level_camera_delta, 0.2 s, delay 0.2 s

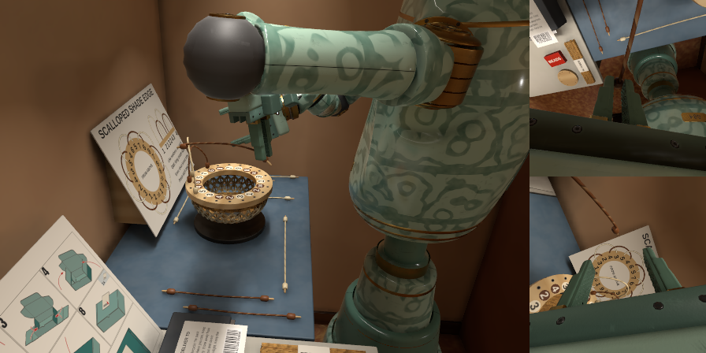R -68 324 871, -92 31 -24, -36 -92 17, 64. L 6 322 734, 17 98 -11, 54 0 84, 12. Base. Camera 651, 1 46 89, 100 -3 0

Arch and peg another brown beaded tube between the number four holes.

R500498497501499501521 L500497500500501500488
